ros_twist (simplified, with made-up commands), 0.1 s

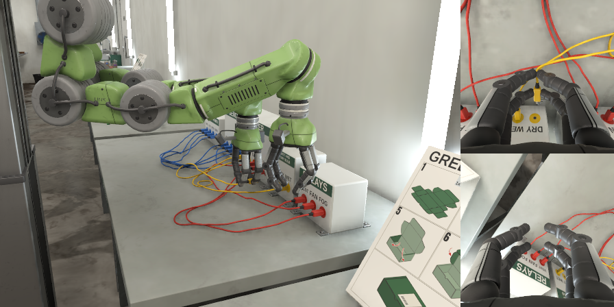R 471 -370 145, 0 0 -100, -67 74 0, 22, tips 18 -19 147, 18 19 146, -18 20 147, -18 -19 147. L 477 -117 67, -1 1 -100, 0 100 1, 0, tips 18 6 147, 18 -9 148, -18 -11 146, -18 12 146. Base. Camera 68 -1069 454, 34 89 -29, 93 -36 0

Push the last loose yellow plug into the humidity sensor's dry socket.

right_twist: {linear: {x: 0.000, y: 0.000, z: 0.000}, angular: {x: 0.00, y: 0.00, z: 0.00}}
right_gripper: {position: 0.022}
right_thumb: {thumb_x: 0.000, thumb_y: 0.000, thumb_z: 0.000}
right_index: {index_x: 0.000, index_y: 0.000, index_z: 0.000}
right_middle: {middle_x: 0.000, middle_y: 0.000, middle_z: 0.000}
right_ring: {ring_x: 0.000, ring_y: 0.000, ring_z: 0.000}
left_twist: {linear: {x: 0.103, y: -0.009, z: -0.043}, angular: {x: 0.00, y: 0.00, z: 0.00}}
left_gripper: {position: 0.000}
left_thumb: {thumb_x: 0.000, thumb_y: 0.000, thumb_z: 0.000}
left_index: {index_x: 0.000, index_y: 0.000, index_z: 0.000}
left_middle: {middle_x: 0.000, middle_y: 0.000, middle_z: 0.000}
left_ring: {ring_x: 0.000, ring_y: 0.000, ring_z: 0.000}
cmd_vel: {linear: {x: 0.000, y: 0.000}, angular: {z: 0.00}}
